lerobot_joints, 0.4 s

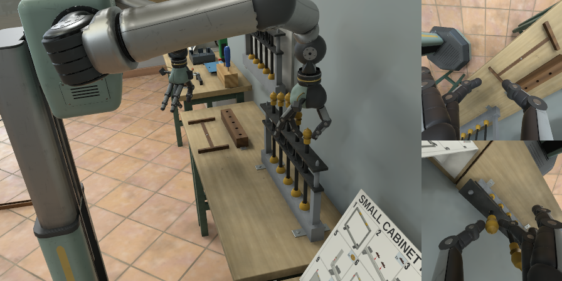R joints 102 16 -116 82 -69 15 14, 588 -93 1087, 0 1 -100, -79 61 0, 22, tips 0 -21 143, 23 78 145, 0 19 146, -23 78 145. L joints 104 94 -127 121 -70 -12 -19, 320 465 999, 0 0 -100, 71 71 0, 37, tips 0 28 145, 23 -103 129, 0 -26 147, -23 -102 129. Torso joints 909. Base. Camera 178 -1009 1618, 14 87 -48, 98 -20 -8
{"right_j1.pos": 102.4, "right_j2.pos": 16.3, "right_j3.pos": -115.7, "right_j4.pos": 82.0, "right_j5.pos": -69.0, "right_j6.pos": 14.6, "right_j7.pos": 13.8, "right_grip.pos": 18, "right_thumb_x.pos": 0.0, "right_thumb_y.pos": -20.9, "right_thumb_z.pos": 143.3, "right_index_x.pos": 23.0, "right_index_y.pos": 78.3, "right_index_z.pos": 144.8, "right_middle_x.pos": 0.0, "right_middle_y.pos": 19.2, "right_middle_z.pos": 146.4, "right_ring_x.pos": -23.0, "right_ring_y.pos": 78.0, "right_ring_z.pos": 145.0, "left_j1.pos": 104.3, "left_j2.pos": 93.6, "left_j3.pos": -126.9, "left_j4.pos": 121.1, "left_j5.pos": -70.4, "left_j6.pos": -12.5, "left_j7.pos": -19.4, "left_grip.pos": 29, "left_thumb_x.pos": 0.0, "left_thumb_y.pos": 28.0, "left_thumb_z.pos": 145.0, "left_index_x.pos": 23.0, "left_index_y.pos": -102.9, "left_index_z.pos": 129.0, "left_middle_x.pos": 0.0, "left_middle_y.pos": -26.3, "left_middle_z.pos": 146.5, "left_ring_x.pos": -23.0, "left_ring_y.pos": -102.3, "left_ring_z.pos": 129.1, "t1.pos": 908.9, "forward.pos": 0.0, "left.pos": 0.0, "turn_left.pos": 0.0}

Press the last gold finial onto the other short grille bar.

{"right_j1.pos": 108.5, "right_j2.pos": 20.6, "right_j3.pos": -114.1, "right_j4.pos": 96.4, "right_j5.pos": -70.3, "right_j6.pos": 15.1, "right_j7.pos": 22.7, "right_grip.pos": 31, "right_thumb_x.pos": 0.0, "right_thumb_y.pos": -28.8, "right_thumb_z.pos": 144.9, "right_index_x.pos": 23.0, "right_index_y.pos": 100.6, "right_index_z.pos": 130.1, "right_middle_x.pos": 0.0, "right_middle_y.pos": 27.3, "right_middle_z.pos": 146.0, "right_ring_x.pos": -23.0, "right_ring_y.pos": 99.9, "right_ring_z.pos": 131.5, "left_j1.pos": 104.1, "left_j2.pos": 93.5, "left_j3.pos": -127.1, "left_j4.pos": 121.0, "left_j5.pos": -69.9, "left_j6.pos": -12.6, "left_j7.pos": -19.4, "left_grip.pos": 29, "left_thumb_x.pos": 0.0, "left_thumb_y.pos": 28.4, "left_thumb_z.pos": 145.1, "left_index_x.pos": 23.0, "left_index_y.pos": -102.1, "left_index_z.pos": 129.4, "left_middle_x.pos": 0.0, "left_middle_y.pos": -26.2, "left_middle_z.pos": 146.6, "left_ring_x.pos": -23.0, "left_ring_y.pos": -102.3, "left_ring_z.pos": 129.0, "t1.pos": 910.6, "forward.pos": 0.0, "left.pos": 0.0, "turn_left.pos": 0.0}
